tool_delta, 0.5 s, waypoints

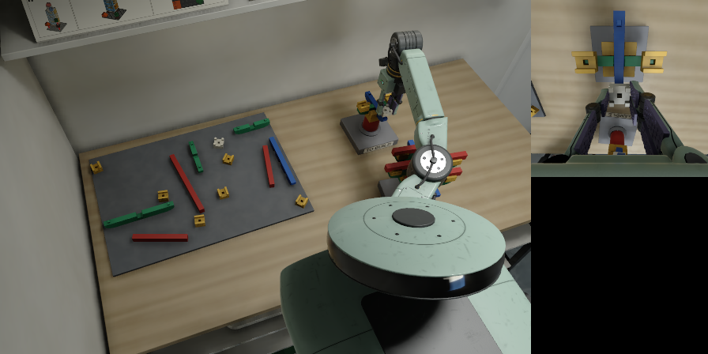R 391 1069 1032, 0 100 0, 94 0 33, 31. Base. Camera 1250, 1 81 58, 100 -1 0

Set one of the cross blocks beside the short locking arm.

R500499508500500500469
